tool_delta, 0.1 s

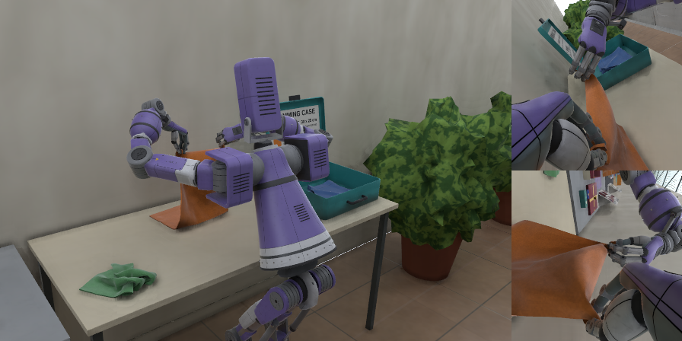R -135 570 1961, -51 57 64, -81 -7 -58, 0, tips 18 44 122, 23 57 126, 3 56 125, -12 51 121. L -307 569 1826, 6 100 -7, -72 -1 -69, 1, tips 16 -44 122, 21 -60 125, 4 -59 125, -13 -54 122. Base. Camera 922, 1 33 94, 100 -3 0

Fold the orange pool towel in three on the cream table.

R500500500500500500500t501524487i497481492m501490495r500500500 L500500500500500500499t502477488i498518493m500508496r500500500 B500500500
